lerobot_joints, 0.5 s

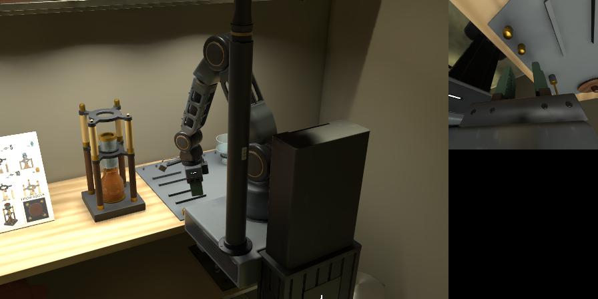R joints -19 21 138 -12 26 -35, 331 72 91, -6 -12 -99, 91 -42 -1, 32. Torso joints 588. Base. Camera -929 735 880, 78 -47 -41, -51 -86 2
{"j1.pos": -18.5, "j2.pos": 21.3, "j3.pos": 138.4, "j4.pos": -12.1, "j5.pos": 26.4, "j6.pos": -35.4, "grip.pos": 34, "t1.pos": 587.9, "forward.pos": 0.0, "left.pos": 0.0, "turn_left.pos": 0.0}

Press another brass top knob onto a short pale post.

{"j1.pos": -18.4, "j2.pos": 27.6, "j3.pos": 138.8, "j4.pos": -16.8, "j5.pos": 20.3, "j6.pos": -31.0, "grip.pos": 34, "t1.pos": 587.8, "forward.pos": -0.1, "left.pos": 0.0, "turn_left.pos": 0.0}
